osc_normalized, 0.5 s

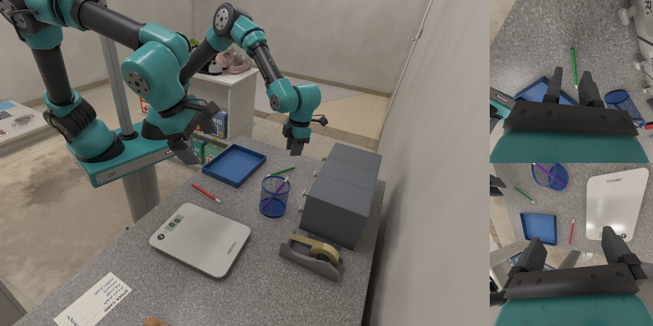R 678 -95 1152, 23 40 -89, 44 -86 -27, 94. L 693 290 989, -1 0 -100, 85 -53 -1, 30. Camera 1123 -409 1480, -56 59 -58, 70 71 6

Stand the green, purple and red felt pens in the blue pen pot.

[-0.284, -0.483, 0.169, -0.101, 0.128, -0.120, -1.00, 0.004, 0.010, -0.269, 0.007, -0.006, 0.430, 0.36]
